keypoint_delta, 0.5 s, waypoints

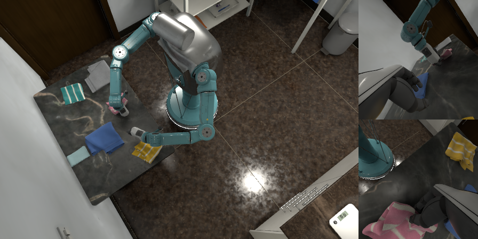R -429 1622 727, -38 75 54, 44 66 -61, 2, tips 14 32 125, 21 47 124, 4 50 126. L -314 1557 522, -31 94 14, 86 34 -39, 31, tips 15 -24 125, 21 -69 126, 4 -70 125. Base. Camera 2409, -3 93 37, 100 3 0

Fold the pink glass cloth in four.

R501502499501501497497495503t501501499i500512502m500512500 L500500500496498502504501498t500500500i500500500m500500500 B500500500
